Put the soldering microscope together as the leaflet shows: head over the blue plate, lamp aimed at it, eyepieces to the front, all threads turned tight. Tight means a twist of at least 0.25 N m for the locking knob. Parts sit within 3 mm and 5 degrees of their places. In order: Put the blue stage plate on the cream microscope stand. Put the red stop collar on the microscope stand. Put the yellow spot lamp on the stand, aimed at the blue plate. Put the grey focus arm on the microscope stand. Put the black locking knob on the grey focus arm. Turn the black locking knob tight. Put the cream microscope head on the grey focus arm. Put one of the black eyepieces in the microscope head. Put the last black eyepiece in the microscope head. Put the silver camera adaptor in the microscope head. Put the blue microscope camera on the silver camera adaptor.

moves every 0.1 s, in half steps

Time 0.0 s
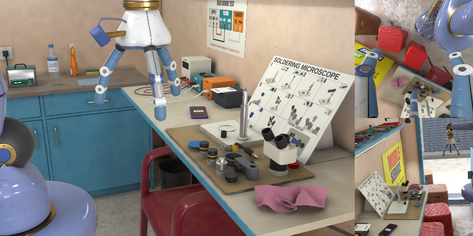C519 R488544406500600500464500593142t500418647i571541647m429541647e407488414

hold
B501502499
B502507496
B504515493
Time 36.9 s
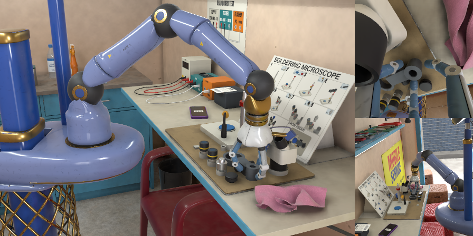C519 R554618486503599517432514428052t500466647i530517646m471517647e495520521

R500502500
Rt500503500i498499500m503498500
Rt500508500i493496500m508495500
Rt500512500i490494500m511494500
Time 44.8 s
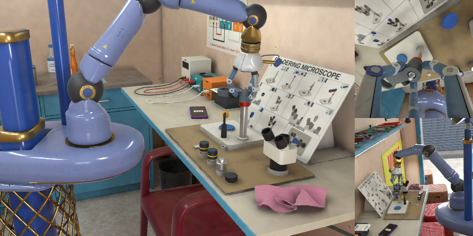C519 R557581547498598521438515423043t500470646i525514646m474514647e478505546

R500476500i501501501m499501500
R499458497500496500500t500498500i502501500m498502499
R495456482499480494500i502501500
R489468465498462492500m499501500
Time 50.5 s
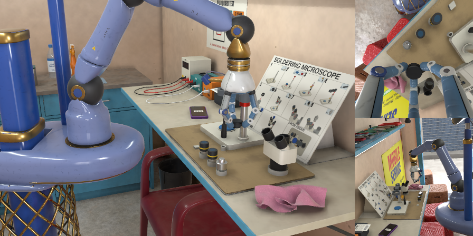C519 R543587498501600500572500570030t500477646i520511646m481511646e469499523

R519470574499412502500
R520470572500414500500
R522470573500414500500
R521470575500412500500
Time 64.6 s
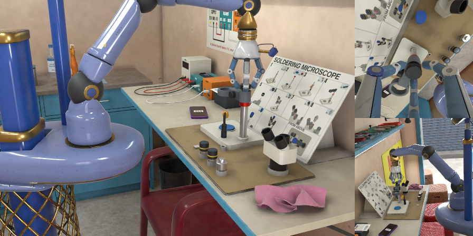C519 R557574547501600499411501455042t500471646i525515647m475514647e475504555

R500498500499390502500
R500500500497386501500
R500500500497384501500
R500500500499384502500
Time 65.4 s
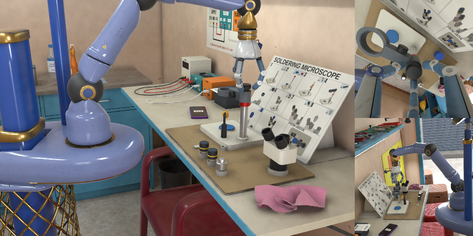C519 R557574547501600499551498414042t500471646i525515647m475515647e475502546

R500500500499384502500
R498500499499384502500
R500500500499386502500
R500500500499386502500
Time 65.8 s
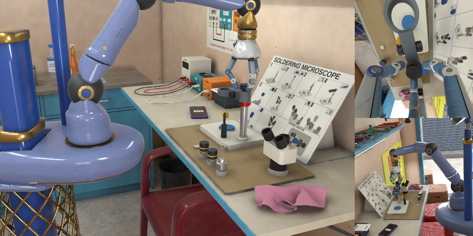C519 R557574547501600499598498480042t500471646i525515647m475515647e475502543

R500500500499386502500
R500500500499384502500e503500492
R500498500499384502500
R500498500499386502500
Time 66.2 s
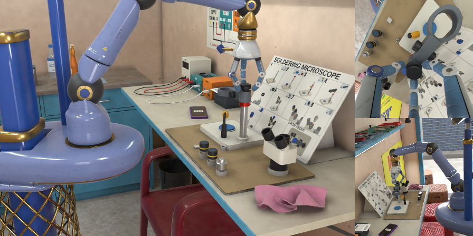C519 R557574547501600499580499559042t500471646i525515647m475515647e475502540

R501500498499386502500
R500500500497384501500
R499500502497384501500
R500500500499386502500
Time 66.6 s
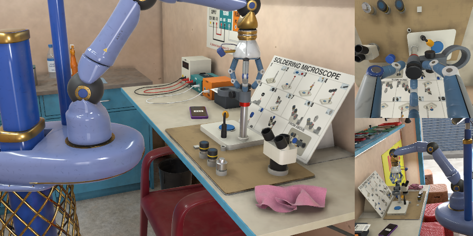C519 R557574547502600499510501599042t500471646i525515647m475515647e475501537

R501500498499386502500
R500500500499386502500
R497500501497384501500
R500500500497384501500
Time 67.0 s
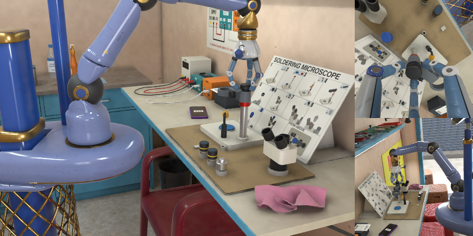C519 R557574547501600499434502575042t500471646i525515647m475515647e476502533

R500500500499386502500
R500500500499394502500t500502500i498499500m503498500
R498500499499430502500t500504500i496498500m505497500
Rt500504500
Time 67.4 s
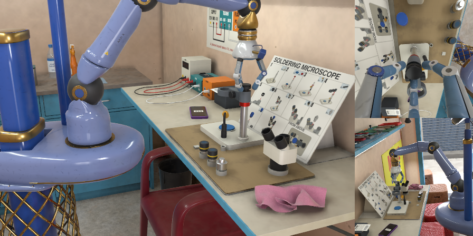C519 R557574547501600499401501514038t500473646i524514647m477513647e477502530

Rt500504500i496497500m505497500
Rt500504500i496498500
Rt500501500i499499499m502499499
Rt500505498i493496497m508495496
Rt500509496i488493494m514492493
Ri489494495m512493494
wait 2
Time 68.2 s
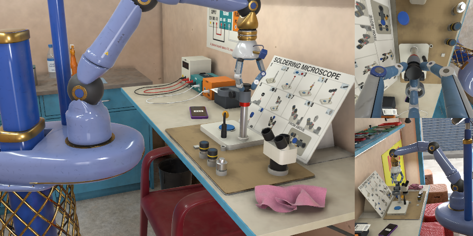C519 R557574547501600499401501512030t500476646i520511646m481511646e476502530

R500498500501546498500
R500498500501592498500
R500498500501614498500i489494495m512492494
R501498498501614498500t500510496i487494494m513491493
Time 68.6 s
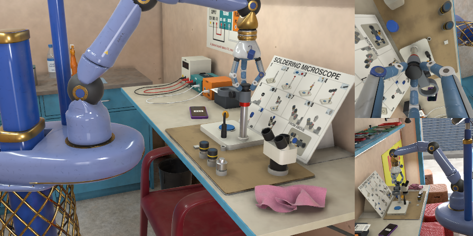C519 R557574547501600499420502560030t500476646i520511646m481512646e476502532

R501498498501616498500t500511495i485493493m514490492
R501498498501616498500i484493493m515489492
R498498499501616498500
R498498499501614498500
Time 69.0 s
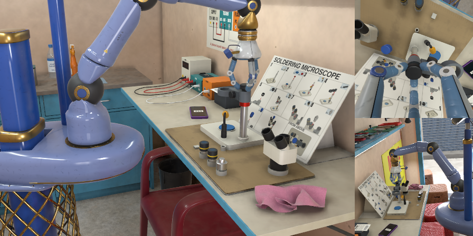C519 R557574547501600499491501600029t500477646i520511646m481511646e476502535

R498498499501614498500
R498498499501616498500
R498498499501616498500
R500498500501616498500
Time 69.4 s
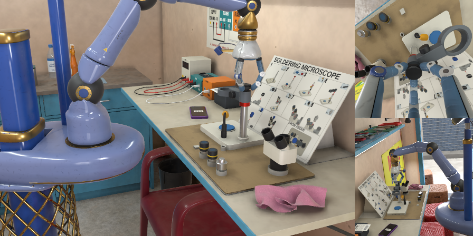C519 R557574547501600499567500574029t500477645i519512646m480511646e475502539

R498498499501614498500
R498498499502614497500
R498498499502616497500
R498498499501616498500e499502523
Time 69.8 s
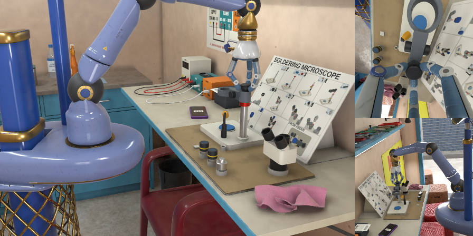C519 R557574547502600499600498500029t500477645i519512646m481511646e475502542

R500498500503616499500
R500498500501616498500
R498498499501614498500
R500498500501614498500
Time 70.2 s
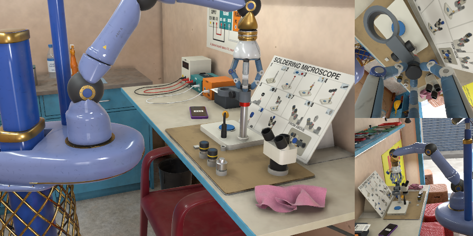C519 R557574547501600499567499426029t500477645i519511646m481511646e475502546

R500498500501616498500
R500496500501616498500
R499498502501616498500
R499498502501614498500
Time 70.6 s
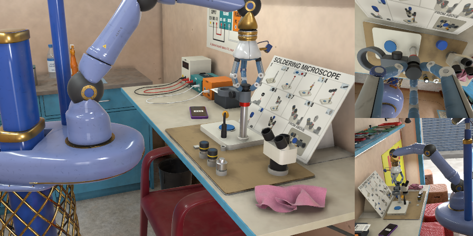C519 R557574547501600499491499400029t500477645i519511646m480511646e475503550

R500498500501614498500i486491493m516491492
R500498500501616498500
R500496500501616498500
R500496500501608498500t500508497i488494495m512492494
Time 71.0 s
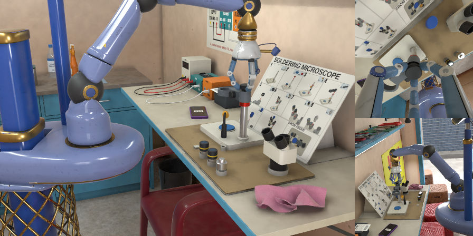C519 R557574547501600499420500440029t500477645i520511646m481512646e475504554

R500498500501568498500t500503499i496498498m504497498
R500498500500526500500t500499500i500501500m499500500
R500498500500504500500t500499500i501501500m499500500
Rt500498500i501501500m498500500
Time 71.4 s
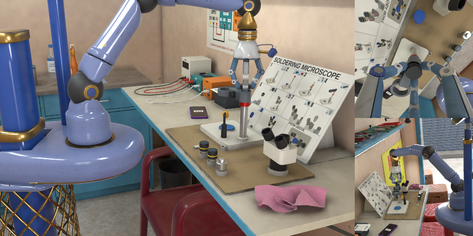C519 R557574547501600499406501467033t500475646i521512647m479513647e475504555

R500498500t500498500i501501500m498500500
Rt500497500i502501500m497501500
Rt500499500
Ri503502500m497502500
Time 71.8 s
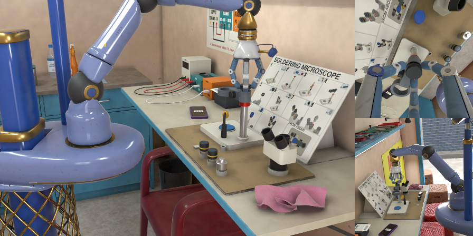C519 R557574547501600499406501466038t500472646i523513647m476514647e475504555

Rt500499500
R500500500500492500500
R500500500500454500500
R500500500499412502500t500499501
